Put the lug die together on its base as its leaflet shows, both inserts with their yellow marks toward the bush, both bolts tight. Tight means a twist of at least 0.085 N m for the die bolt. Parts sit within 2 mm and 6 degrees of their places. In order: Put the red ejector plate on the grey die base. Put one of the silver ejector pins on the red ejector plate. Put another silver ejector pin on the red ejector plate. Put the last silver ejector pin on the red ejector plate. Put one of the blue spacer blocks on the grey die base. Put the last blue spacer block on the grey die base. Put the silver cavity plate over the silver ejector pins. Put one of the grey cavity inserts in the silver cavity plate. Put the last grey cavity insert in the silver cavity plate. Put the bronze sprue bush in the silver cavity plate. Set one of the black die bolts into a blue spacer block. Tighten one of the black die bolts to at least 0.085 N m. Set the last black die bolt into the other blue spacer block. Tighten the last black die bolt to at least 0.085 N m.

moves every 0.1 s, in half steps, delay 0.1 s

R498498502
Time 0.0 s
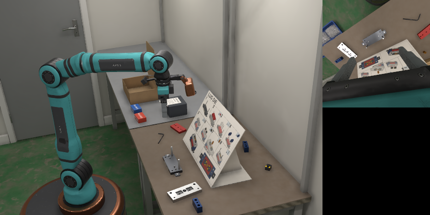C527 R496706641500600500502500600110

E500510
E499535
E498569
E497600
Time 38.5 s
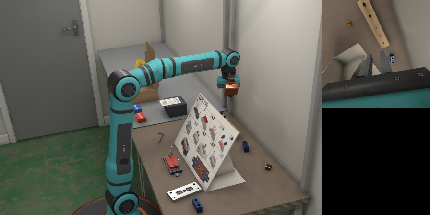C527 R576727698500600500600500500020

R518620508
R510604504
R504576500
R500548498
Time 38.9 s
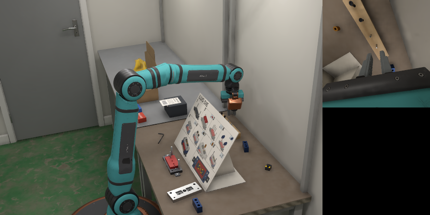C527 R581751701500600500600500500020

R498526498
R498510498
hold
hold
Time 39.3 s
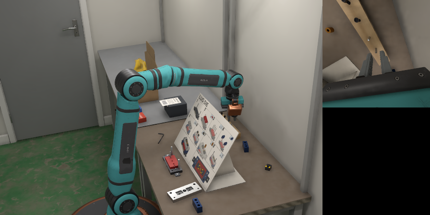C527 R581757701500600500600500500020

hold
hold
hold
R496496498
R496496496
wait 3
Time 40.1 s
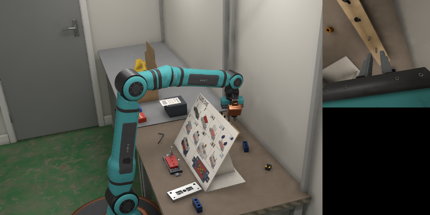C527 R581757700500600500600500500020

R498514498
R498530498
R498540498
R498538498
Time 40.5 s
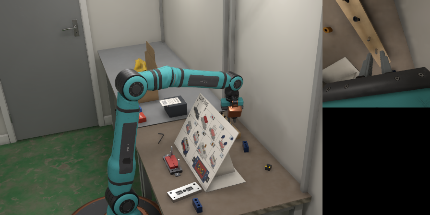C527 R581760700500600500600500500020

R498526498
hold
hold
hold
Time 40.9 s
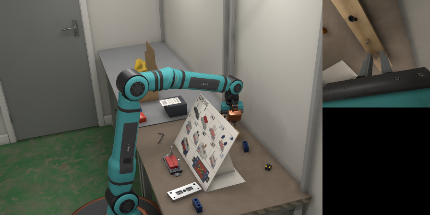C527 R581765700500600500600500500020

hold
R498498498500500500480
hold
hold
hold
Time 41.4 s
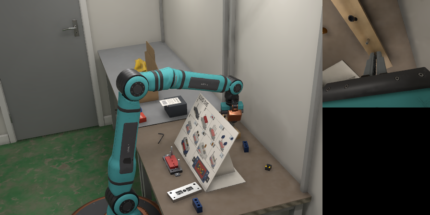C527 R581765700500600500600500500005

R498488500
R498472500
R498442500
R494410498
R486384500
